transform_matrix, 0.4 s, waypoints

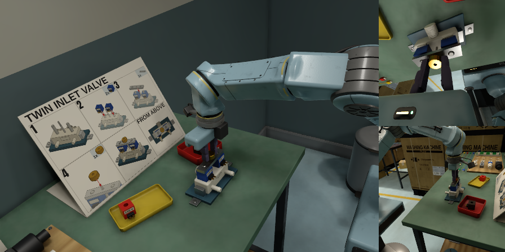R 526 258 104, 0 0 -100, -11 -99 0, 24. Base. Camera 160 803 603, 53 -66 -53, -82 -57 -11
matrix: 0.993 -0.114 0.003 0.526 -0.114 -0.993 0.003 0.258 0.003 -0.004 -1.000 0.104; gripper: 0.024
base: 0.000 0.000 0.000

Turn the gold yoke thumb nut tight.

matrix: 0.982 -0.187 0.006 0.527 -0.187 -0.982 -0.005 0.255 0.007 0.004 -1.000 0.102; gripper: 0.034
